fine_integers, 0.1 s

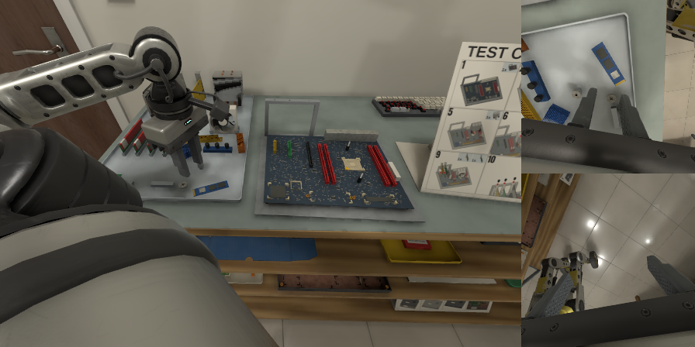R 334 -439 272, 0 0 -100, 0 -100 0, 110. L 223 404 70, 0 -1 -100, -93 -37 0, 34. Base. Head 46 45. Camera 96 59 375, 49 51 -70, 72 -69 0
33367,-43869,27228,-31413,-5,1,11000,22287,40352,7031,25941,-17614,57,3372,0,0,0,8089,7789

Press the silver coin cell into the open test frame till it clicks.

33330,-43904,27188,-31420,-4,-3,11000,20430,42533,6155,27040,-15908,-73,3372,-1,-6,-4,8069,7787
